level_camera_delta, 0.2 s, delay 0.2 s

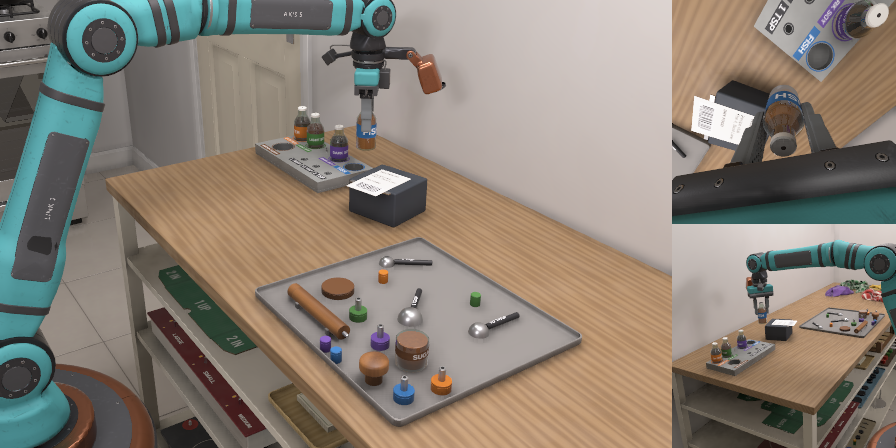R 67 520 1552, 0 100 -1, 12 1 99, 41. Base. Camera 680, 0 44 90, 100 0 0

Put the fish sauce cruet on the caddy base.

R477555577501500500489
